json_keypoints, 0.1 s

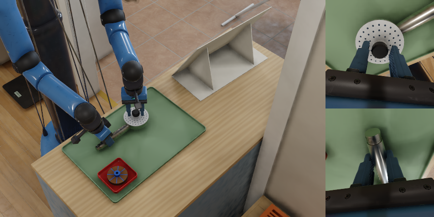R 447 -119 24, 0 30 -95, -100 -1 0, 27. L 445 32 69, 0 0 -100, -66 -75 0, 40. Base. Camera 1335 -650 1379, -48 44 -76, 69 72 -1
{"right": {"points": [446.4, -154.7, 138.4, 470.2, -118.4, 24.1, 423.0, -118.7, 23.9]}, "left": {"points": [445.1, 31.7, 189.2, 424.8, 9.3, 69.2, 464.8, 54.6, 69.2]}, "base": [0.0, 0.0, 0.000]}

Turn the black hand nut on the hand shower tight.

{"right": {"points": [446.3, -155.6, 138.1, 456.8, -118.6, 24.0, 436.5, -118.7, 23.9]}, "left": {"points": [445.4, 31.8, 188.6, 437.0, 25.7, 68.7, 453.1, 38.3, 68.6]}}
